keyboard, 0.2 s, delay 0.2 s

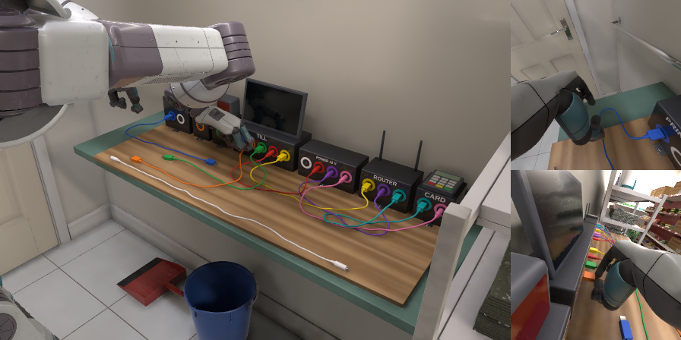R -43 678 1271, 39 92 9, 67 -22 -71, 0, tips 23 49 132, 27 75 137, 9 55 79. L -426 621 1452, 13 96 24, 84 2 -54, 15, tips 24 -33 133, 26 -83 135, 9 -54 93. Base. Camera 730, 0 51 86, 100 0 0

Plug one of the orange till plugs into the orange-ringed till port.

R> d1 r1 w4
